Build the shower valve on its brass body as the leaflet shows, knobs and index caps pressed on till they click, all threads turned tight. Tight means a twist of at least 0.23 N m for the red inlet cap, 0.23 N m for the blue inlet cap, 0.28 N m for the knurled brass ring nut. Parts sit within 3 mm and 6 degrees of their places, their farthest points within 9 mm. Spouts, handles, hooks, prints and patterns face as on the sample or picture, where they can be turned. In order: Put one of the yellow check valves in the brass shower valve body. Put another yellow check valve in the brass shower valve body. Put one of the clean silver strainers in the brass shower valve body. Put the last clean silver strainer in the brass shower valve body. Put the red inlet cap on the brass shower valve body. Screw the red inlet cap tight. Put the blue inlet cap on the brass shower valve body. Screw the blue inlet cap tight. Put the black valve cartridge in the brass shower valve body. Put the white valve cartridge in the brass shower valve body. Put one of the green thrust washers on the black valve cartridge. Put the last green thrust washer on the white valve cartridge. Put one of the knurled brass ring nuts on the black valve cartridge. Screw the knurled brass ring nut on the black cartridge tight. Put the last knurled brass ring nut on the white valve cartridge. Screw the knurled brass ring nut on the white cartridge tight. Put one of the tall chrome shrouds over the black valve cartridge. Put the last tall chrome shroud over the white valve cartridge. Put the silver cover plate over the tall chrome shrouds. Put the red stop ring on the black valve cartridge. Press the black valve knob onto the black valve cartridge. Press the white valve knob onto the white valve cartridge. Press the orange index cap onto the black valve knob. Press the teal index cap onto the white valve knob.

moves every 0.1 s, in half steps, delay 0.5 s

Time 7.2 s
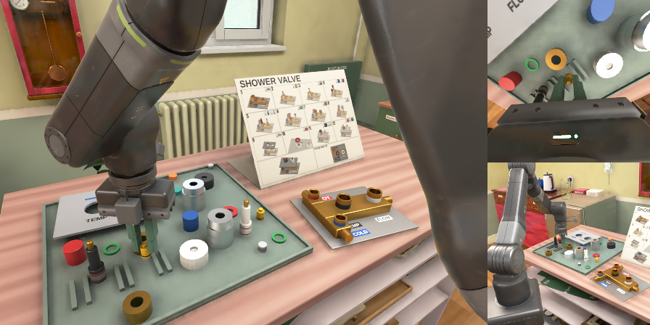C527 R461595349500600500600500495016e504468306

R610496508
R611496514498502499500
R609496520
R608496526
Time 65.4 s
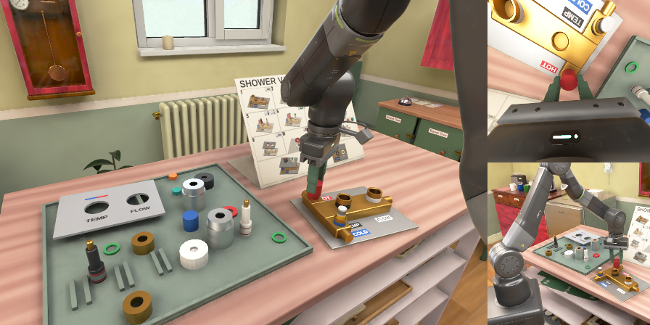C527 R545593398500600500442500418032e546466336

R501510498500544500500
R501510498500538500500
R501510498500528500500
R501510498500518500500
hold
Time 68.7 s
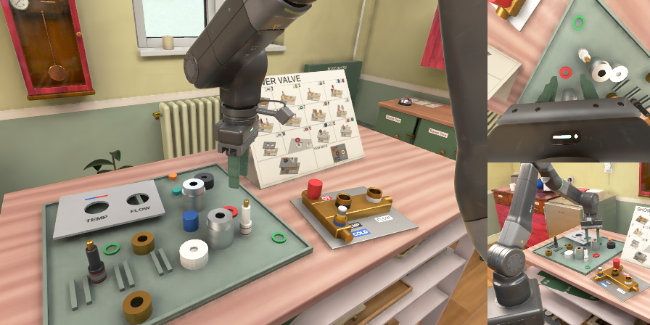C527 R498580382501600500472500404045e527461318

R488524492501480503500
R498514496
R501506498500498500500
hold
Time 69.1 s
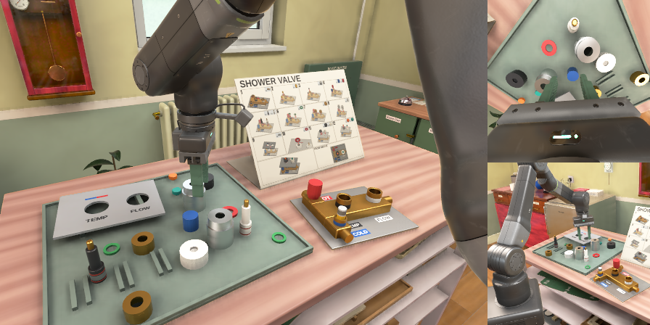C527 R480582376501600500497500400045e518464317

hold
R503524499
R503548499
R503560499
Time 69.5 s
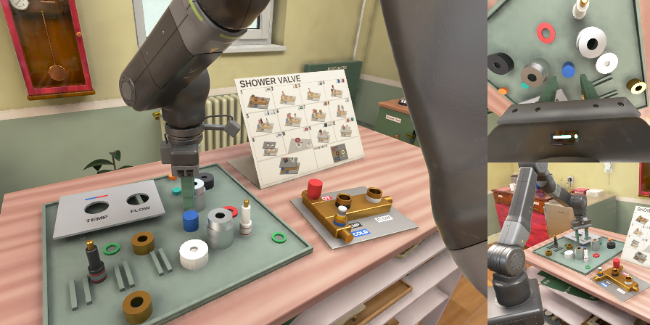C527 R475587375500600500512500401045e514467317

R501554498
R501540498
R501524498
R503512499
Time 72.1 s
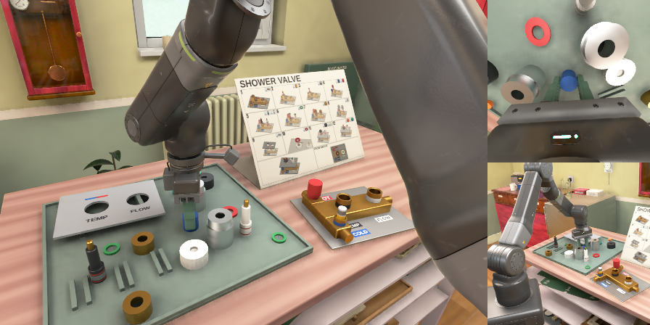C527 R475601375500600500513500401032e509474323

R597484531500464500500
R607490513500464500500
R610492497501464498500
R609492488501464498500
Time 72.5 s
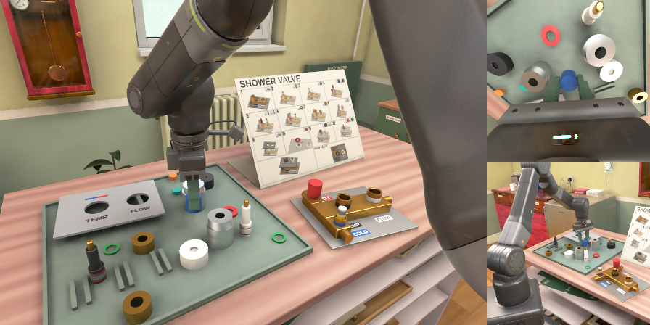C527 R477590377500600500520500402032e515468320

R608492483500464500500
R607492480500464500500
R608492478501464498500
R608492476501464498500
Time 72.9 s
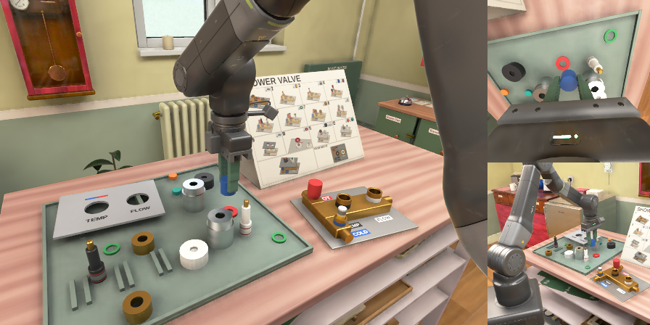C527 R495584384500600500545500411032e526463321

R608494476498464499500
R604498478498464499500
R590506481501464498500
R572512483501464498500
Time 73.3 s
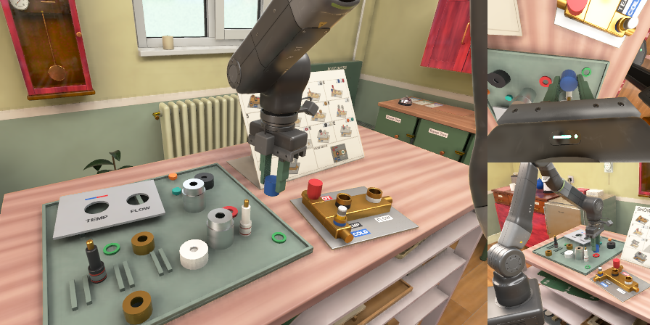C527 R518582381499600500567500426032e538457318

R544520488498470499500
R521524494498478499500
R507518497
hold
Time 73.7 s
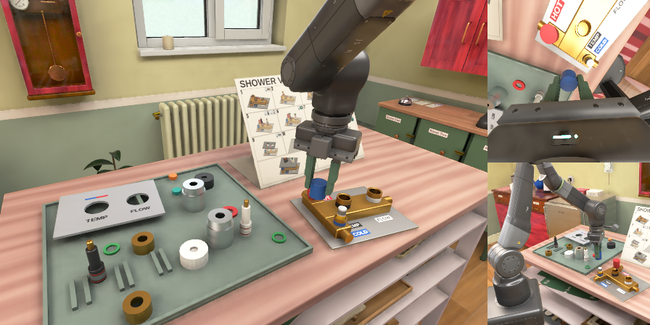C527 R543580376499600500586500449032e549453315

hold
hold
R499510497502500501500
R498520499
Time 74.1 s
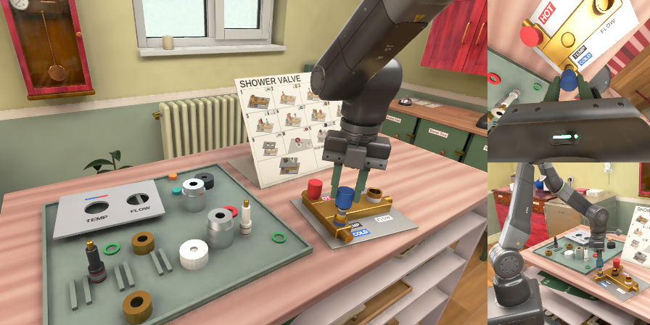C527 R554584374500600499595500469032e553453316

R500530500
R500532500
R501526498
R501516498
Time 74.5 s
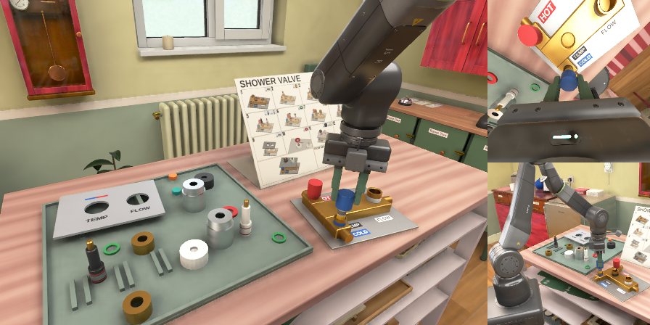C527 R554585374500600500596500470032e552454317

R501508498
R501504498
hold
hold
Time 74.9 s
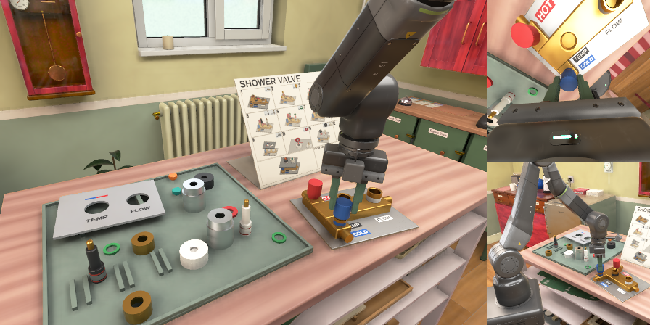C527 R554590374500600500596500470032e551456321

R501504498500542500500
R501504498500586500500
R501504498500606500500
R501504498500608500500
R501504498500608500500
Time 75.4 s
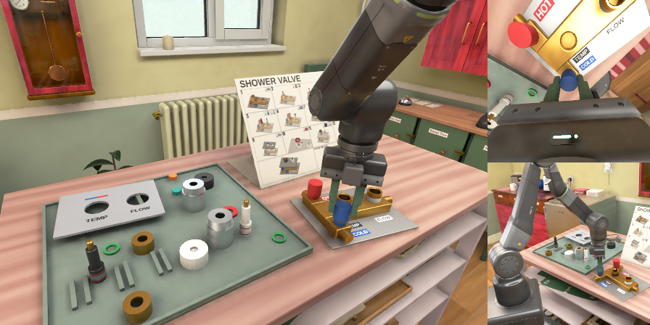C527 R554592374500600500596500470032e551457322

R501504498500608500500
R501504498500608500500
R501504498500608500500
R501504498500608500500
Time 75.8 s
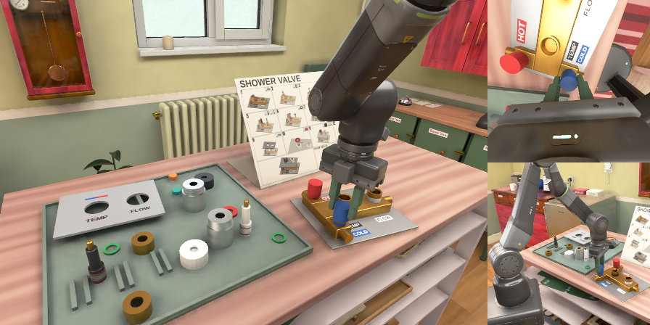C527 R554592374500600500562500422032e551457322

R501502498500608500500
R501502498500608500500
R500502500500602500510
R500502500500564500508
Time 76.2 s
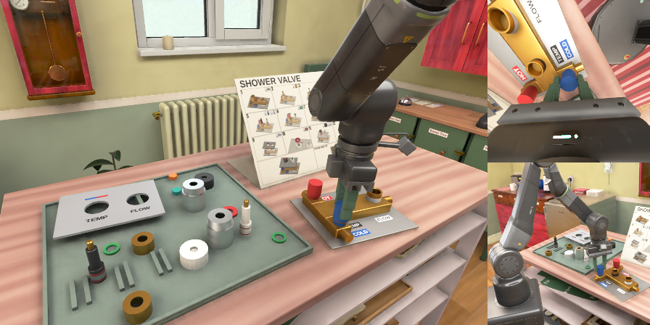C527 R554592374500600500489500401032e551457322

R500502500500524500500
R501502498
R501502498500492500500
R501502498500454500500
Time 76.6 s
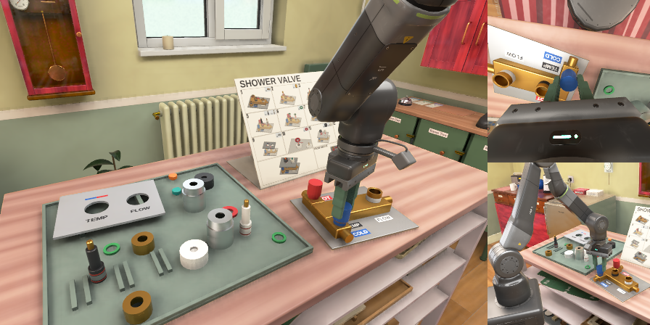C527 R554592374500600500421500438032e551457322

R501500498500412500500
R501500498500392500500
R501502498500390500500
R499502497500390500500
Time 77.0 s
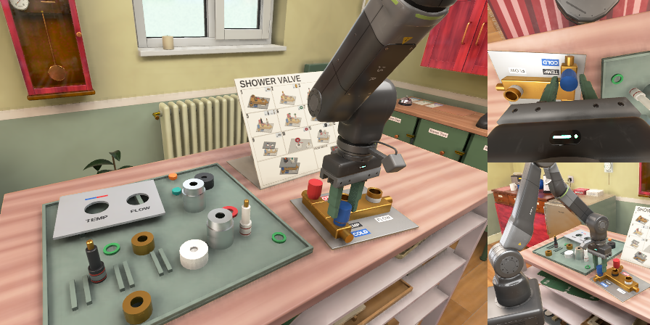C527 R554592374500600500411500454040e551457323

R499500497500388500500
R501500498500388500500
R501502498500388500500
R501502498500390500500
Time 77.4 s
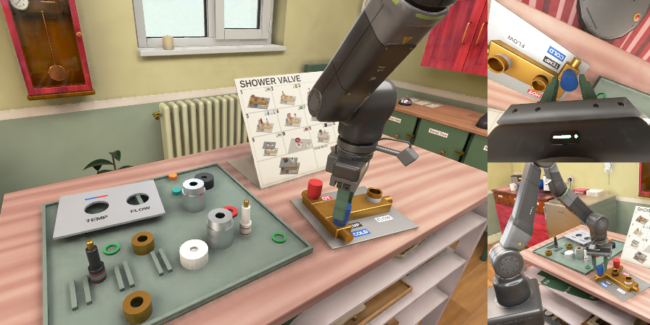C527 R554592374500600500455500411040e551457323

R501502498500390500500
R501502498500388500500
R501502498500388500500
R499500497500390500500
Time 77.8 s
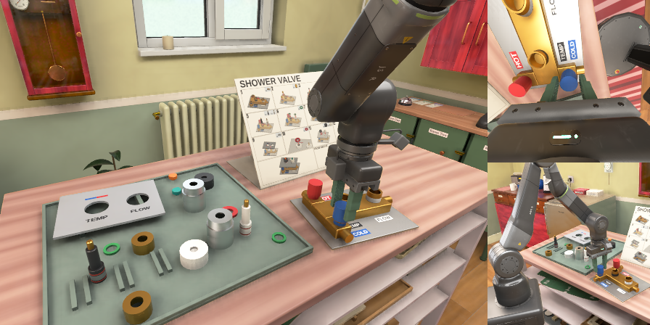C527 R554592374500600500535500406040e551457322

R499500497500390500500
R501500498500388500500
R501502498500388500500
R501502498500388500500
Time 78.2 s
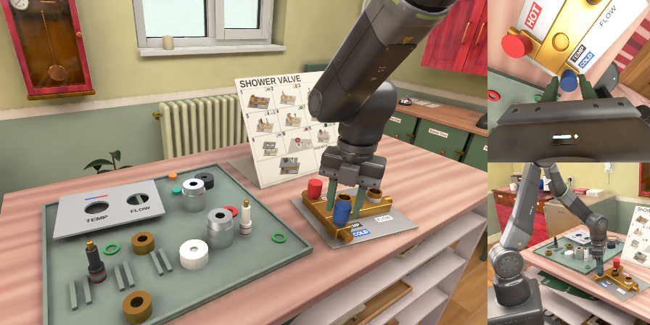C527 R554592374500600500588500453040e551457323

R501502498500390500500
R500500500500390500500
R500500500500388500500
R499502497500388500500
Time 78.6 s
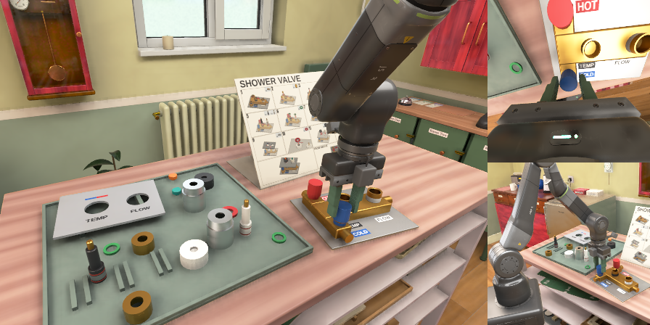C527 R554592374500600500591500542040e551457322

R501502498500388500500
R501500498502390501500
R501500498502390501500
R501502498500388500500
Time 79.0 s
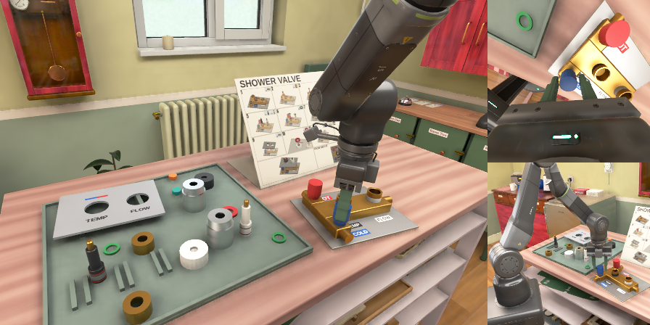C527 R554592374500600500531501595040e551457323

R501502498500388500500
R499502497500390500500
R499500497502396501484
R501500498502434501500
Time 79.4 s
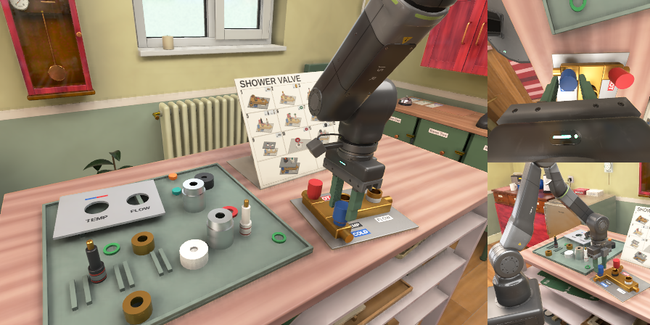C527 R554592374499600500452500587040e551457323

R501498498500476500500
hold
hold
hold
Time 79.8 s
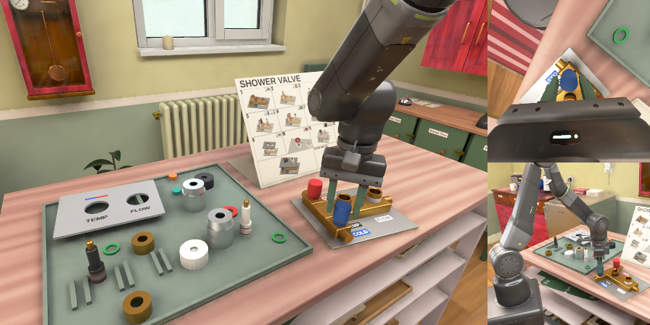C527 R554592374500600499403500524040e551457323

hold
hold
R501502498500546500500
R501502498500592500500
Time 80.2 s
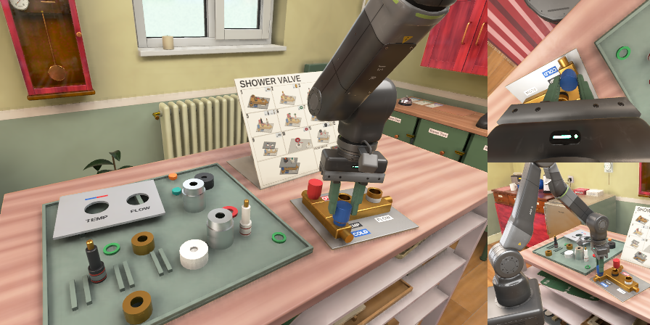C527 R554592374500600499400500505033e551457322

R501502498500610500500
R501502498500610500500
R501500498500610500500
R501500498500612500500
R501500498500612500500
R501500498500612500500
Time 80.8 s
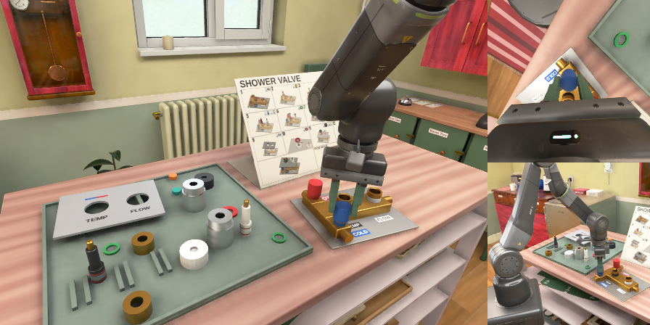C527 R554592374500600499407500537032e551457322

R501500498500612500500
R501500498500610500500
R501500498500610500500
R501500498500612500500
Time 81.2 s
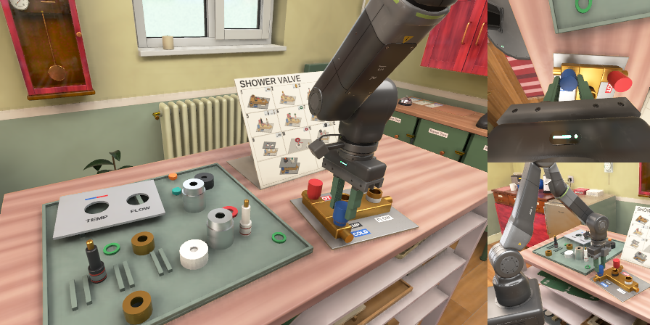C527 R554592374500600500454500589032e551457322

R501500498500612500500
R501500498500612500500
R501500498500612500500
R501500498500610500500
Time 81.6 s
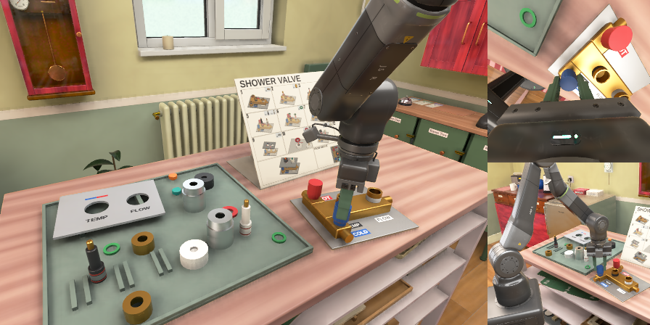C527 R554592374499600500543500590032e551457322

R501500498500610500500
R501500498500612500500
R501500498500612500500
R501500498500612500500
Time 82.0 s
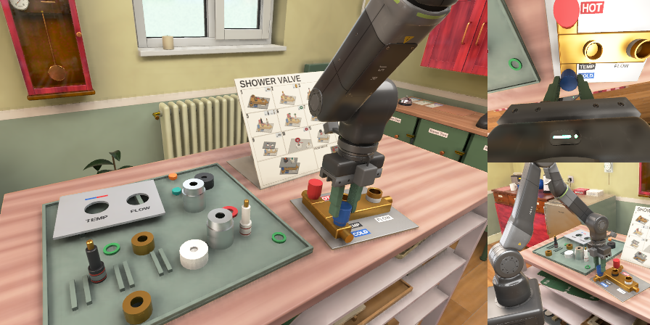C527 R554592374500600500592500539032e551457322

R501498498500612500500
R501498498500612500500
R501498498500610500500
R501498498500610500500
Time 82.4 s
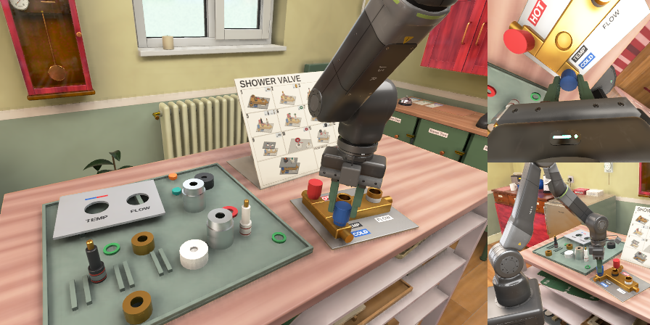C527 R554592374500600500591500460032e551457322

R501498498500612500500
R501498498500612500500
R501498498500612500500
R501498498500604500510
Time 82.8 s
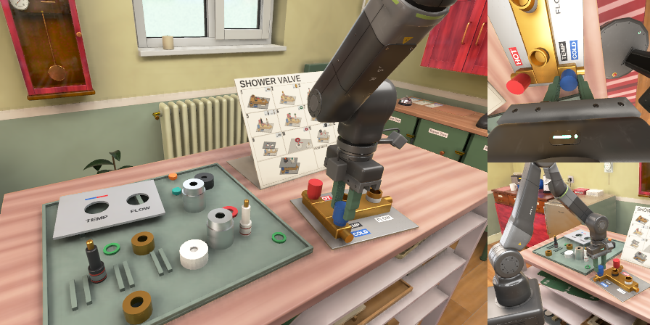C527 R554592374500600500532500405032e551457322

R501498498500566500508
hold
hold
R501500498500492500500
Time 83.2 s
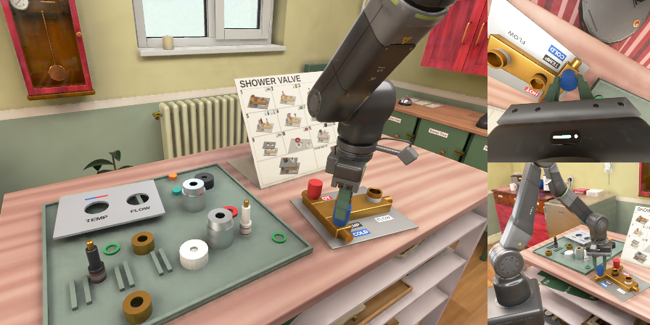C527 R554592374500600500444500417032e551457323

R501502498500454500500
R501502498500414500500
R499502497500394500500
R499502497500390500500
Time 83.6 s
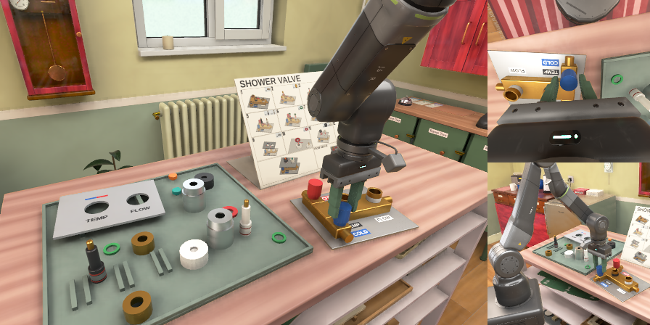C527 R554592374500600500411500454040e551457323

R501500498500388500500
R501500498500388500500
R501502498500388500500
R501502498500388500500
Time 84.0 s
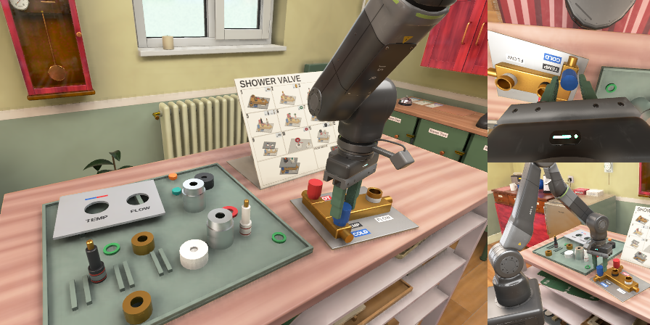C527 R554592374500600500424500435040e551457322

R501502498499390502500
R501500498499390502500
R501500498500388500500
R498500499500388500500
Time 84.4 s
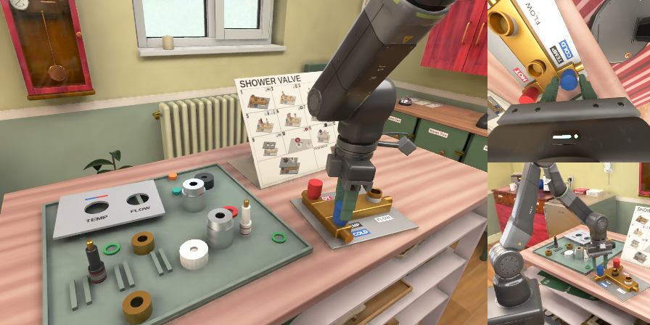C527 R554592374501600500505500400040e551457322

R498502499500390500500
R501502498500390500500
R501502498500388500500
R501500498500388500500
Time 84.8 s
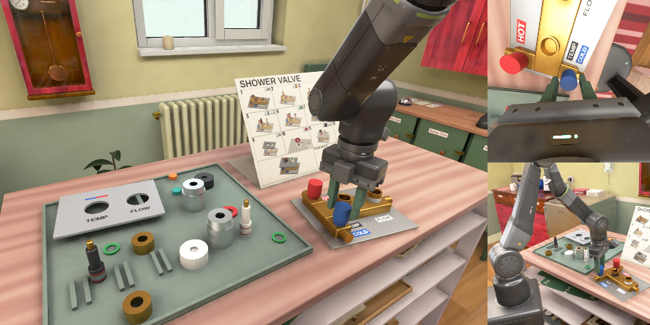C527 R554592374500600500577500436040e551457322

R501500498500388500500
R501502498502390501500
R499502497502390501500
R499502497500388500500
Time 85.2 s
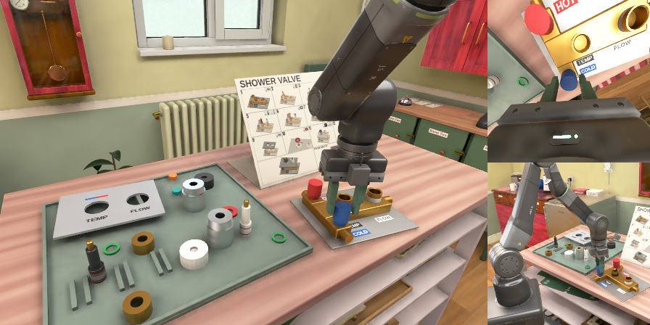C527 R554592374500600500599500512040e551457322

R501500498500388500500
R501500498500390500500
R501500498500390500500
R501502498500388500500
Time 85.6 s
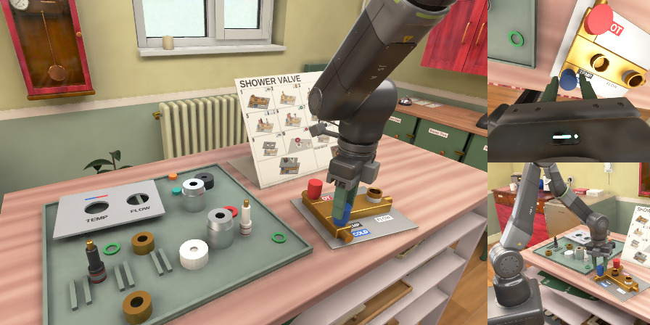C527 R554592374500600500566500575040e551457322

R501502498500388500500
R501502498502388501500
R499500497502390501500
R501500498500398500484
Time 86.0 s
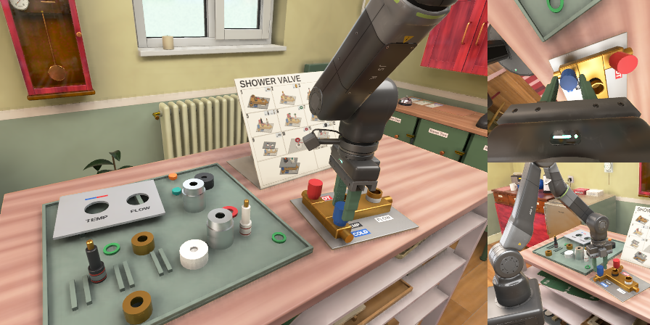C527 R554592374499600500480500598040e551457322

R500502500500434500500
R500506500
R501504498500496500500
hold
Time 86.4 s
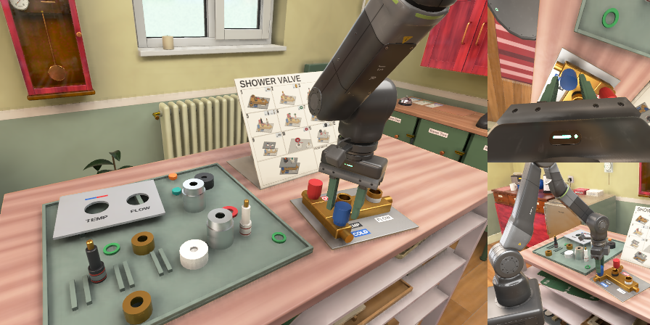C527 R554592374500600499420500560040e551457323

hold
hold
hold
R501502498500546500490
